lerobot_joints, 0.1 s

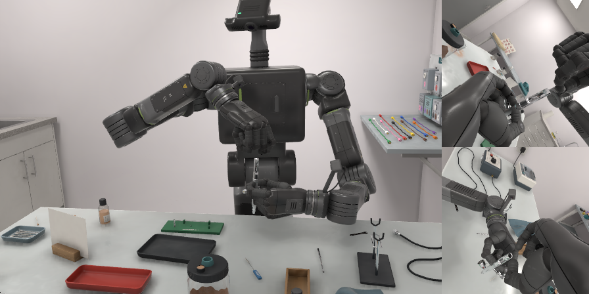R joints 77 33 -57 108 79 -79 14, 444 -38 246, 0 5 -100, 55 83 4, 8, tips 18 31 107, 18 63 108, 6 43 74, -10 40 66, -21 39 59. L joints 33 11 -27 75 118 -71 15, 434 -47 173, -66 -73 17, -74 68 1, 0, tips 18 -36 105, 19 -55 108, 7 -45 63, -10 -43 56, -22 -42 51. Torso joints 369. Base. Camera 1378 -68 502, -97 -5 -24, -4 100 -4
{"right_j1.pos": 77.5, "right_j2.pos": 33.3, "right_j3.pos": -57.3, "right_j4.pos": 107.9, "right_j5.pos": 79.0, "right_j6.pos": -79.1, "right_j7.pos": 13.7, "right_grip.pos": 8, "right_thumb_x.pos": 17.8, "right_thumb_y.pos": 30.5, "right_thumb_z.pos": 106.5, "right_index_x.pos": 18.0, "right_index_y.pos": 63.4, "right_index_z.pos": 107.9, "right_middle_x.pos": 6.0, "right_middle_y.pos": 43.1, "right_middle_z.pos": 74.2, "right_ring_x.pos": -9.7, "right_ring_y.pos": 40.2, "right_ring_z.pos": 66.0, "right_little_x.pos": -21.3, "right_little_y.pos": 39.2, "right_little_z.pos": 59.4, "left_j1.pos": 33.4, "left_j2.pos": 10.7, "left_j3.pos": -27.3, "left_j4.pos": 74.9, "left_j5.pos": 117.5, "left_j6.pos": -70.9, "left_j7.pos": 15.4, "left_grip.pos": 0, "left_thumb_x.pos": 17.7, "left_thumb_y.pos": -35.6, "left_thumb_z.pos": 105.4, "left_index_x.pos": 19.0, "left_index_y.pos": -55.1, "left_index_z.pos": 107.8, "left_middle_x.pos": 6.6, "left_middle_y.pos": -45.3, "left_middle_z.pos": 62.9, "left_ring_x.pos": -10.0, "left_ring_y.pos": -42.7, "left_ring_z.pos": 55.9, "left_little_x.pos": -22.0, "left_little_y.pos": -41.6, "left_little_z.pos": 50.6, "t1.pos": 369.0, "forward.pos": 0.0, "left.pos": 0.0, "turn_left.pos": 0.0}

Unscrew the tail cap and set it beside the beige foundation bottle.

{"right_j1.pos": 78.6, "right_j2.pos": 32.9, "right_j3.pos": -59.8, "right_j4.pos": 113.0, "right_j5.pos": 68.3, "right_j6.pos": -82.4, "right_j7.pos": 32.9, "right_grip.pos": 8, "right_thumb_x.pos": 17.9, "right_thumb_y.pos": 30.3, "right_thumb_z.pos": 106.6, "right_index_x.pos": 17.9, "right_index_y.pos": 63.6, "right_index_z.pos": 107.9, "right_middle_x.pos": 6.0, "right_middle_y.pos": 43.1, "right_middle_z.pos": 74.3, "right_ring_x.pos": -9.7, "right_ring_y.pos": 40.2, "right_ring_z.pos": 66.1, "right_little_x.pos": -21.4, "right_little_y.pos": 39.0, "right_little_z.pos": 59.0, "left_j1.pos": 34.6, "left_j2.pos": 11.7, "left_j3.pos": -27.8, "left_j4.pos": 75.2, "left_j5.pos": 116.2, "left_j6.pos": -71.2, "left_j7.pos": 15.4, "left_grip.pos": 0, "left_thumb_x.pos": 21.2, "left_thumb_y.pos": -55.6, "left_thumb_z.pos": 93.3, "left_index_x.pos": 23.3, "left_index_y.pos": -35.1, "left_index_z.pos": 91.9, "left_middle_x.pos": 6.6, "left_middle_y.pos": -45.4, "left_middle_z.pos": 63.0, "left_ring_x.pos": -10.5, "left_ring_y.pos": -42.2, "left_ring_z.pos": 56.5, "left_little_x.pos": -21.5, "left_little_y.pos": -41.6, "left_little_z.pos": 50.9, "t1.pos": 369.1, "forward.pos": 0.0, "left.pos": 0.0, "turn_left.pos": 0.0}
